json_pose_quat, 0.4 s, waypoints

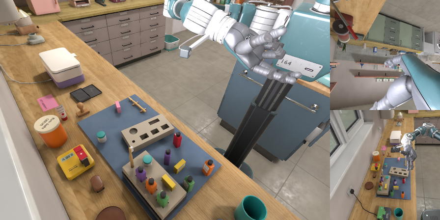R 474 -29 540, 33 85 40, -37 51 -78, 96, tips 15 -12 123, 24 105 124, 6 106 125, -10 40 66, -22 39 60. Camera 880 -25 696, -59 -41 -70, -61 79 6
{"arm": {"position": [0.474, -0.029, 0.540], "rotation": [0.832, -0.490, 0.247, 0.079], "gripper": 0.096, "thumb": [0.015, -0.012, 0.123], "index": [0.024, 0.105, 0.124], "middle": [0.006, 0.106, 0.125], "ring": [-0.010, 0.040, 0.066], "little": [-0.022, 0.039, 0.060]}}

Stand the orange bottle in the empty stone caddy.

{"arm": {"position": [0.551, -0.026, 0.501], "rotation": [0.694, -0.177, 0.669, 0.199], "index": [0.023, 0.106, 0.124], "little": [-0.021, 0.039, 0.060]}}
